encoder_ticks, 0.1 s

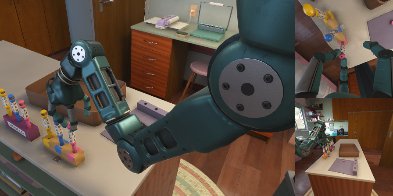R joints 30 29 109 29 -105 150, 492 -177 168, 0 0 -100, -96 -28 0, 50, tips 0 -19 154, 56 32 153, -14 8 153. Torso joints 672. Base. Camera 158 244 614, 20 -80 -56, -96 -28 6
2388,2373,3292,2374,848,3755,50,0,-19,154,56,32,153,-14,8,153,672,0,0,2048

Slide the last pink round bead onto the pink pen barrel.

2388,2367,3287,2373,857,3750,49,0,-18,153,56,32,153,-13,8,152,672,0,0,2048
